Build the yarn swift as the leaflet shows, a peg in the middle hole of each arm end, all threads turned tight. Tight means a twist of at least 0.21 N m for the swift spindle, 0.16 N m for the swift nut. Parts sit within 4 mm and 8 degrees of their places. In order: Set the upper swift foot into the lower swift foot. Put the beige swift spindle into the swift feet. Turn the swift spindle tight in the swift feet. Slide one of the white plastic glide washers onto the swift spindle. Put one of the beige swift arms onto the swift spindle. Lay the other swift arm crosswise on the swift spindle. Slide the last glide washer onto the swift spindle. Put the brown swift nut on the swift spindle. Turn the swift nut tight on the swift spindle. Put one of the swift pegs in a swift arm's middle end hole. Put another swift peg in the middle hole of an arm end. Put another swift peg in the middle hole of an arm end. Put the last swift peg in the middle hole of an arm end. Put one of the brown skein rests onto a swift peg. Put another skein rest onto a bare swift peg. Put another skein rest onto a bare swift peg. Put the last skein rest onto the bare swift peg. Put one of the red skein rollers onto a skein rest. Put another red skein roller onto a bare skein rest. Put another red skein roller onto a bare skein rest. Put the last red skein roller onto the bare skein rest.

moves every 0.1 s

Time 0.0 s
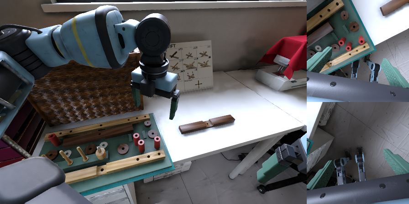C540 R566569269500600499588500453110e624524220 L502570327499600500589501454110e425527327 E528540

hold
R500497500e501509504 L500496500e502509502
R500490500e501519510 L500489500e506522506
R501484500e499521512 L500483501501500500500e510526504
R501483500e497517511 L500483501e512523502
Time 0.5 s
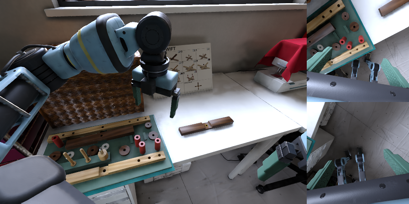C540 R566569271500600499589500454110e624536224 L503570328500600501588501453110e428540330 E528540

R500489500e496518510 L500489500e513522501
Re496519510 L500497501e509518500
L500501501
R500500500500501500500 L500500500
L500499499500500500500
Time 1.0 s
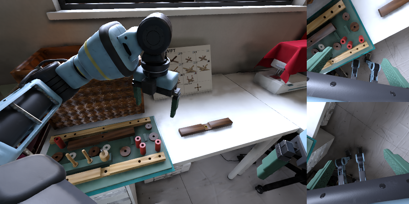C540 R567569271500600499588500453110e623544228 L503570328499600501588501453110e432548330 E528540

hold
hold
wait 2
B501498501
B503494503
B506490505
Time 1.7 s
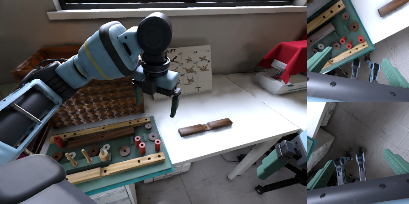C540 R567569271500600499588500453110e623544228 L503570328500600500588500453110e432548331 E528540

B508487507
B510484508
B511481510
B513478512
B515476513
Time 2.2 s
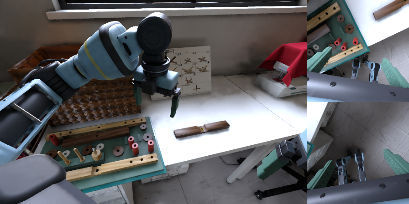C540 R567569271500600499588500453110e622544227 L503570328500600500588501453110e432548331 E528540

R501500500 B517473514
B518470516
B519468517
B521467518
B522465518
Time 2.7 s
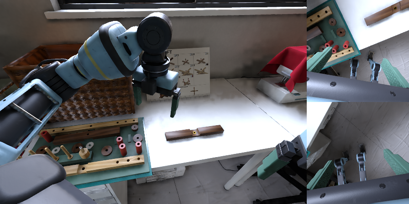C540 R567569271500600499588500453110e621544227 L503570328500600501588501453110e431548331 E528540

B522464519
B523463520
B523463520
B523462520
B524462521
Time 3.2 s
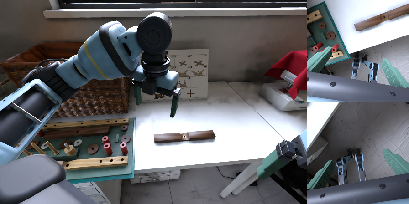C540 R567569271500600499588500453110e621544227 L503570328500600500588501453110e431548331 E528540

B523463520
B522463519
B522464519
B522465519
B521467518
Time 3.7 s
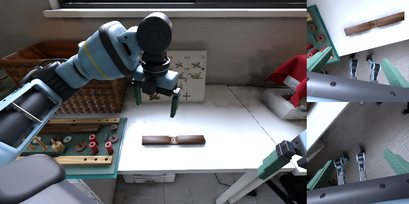C540 R567569271500600499588500453110e621544227 L503570328500600500588501453110e431548331 E528540

B519469517
B517471515
B516473514
B515476513
B513479511
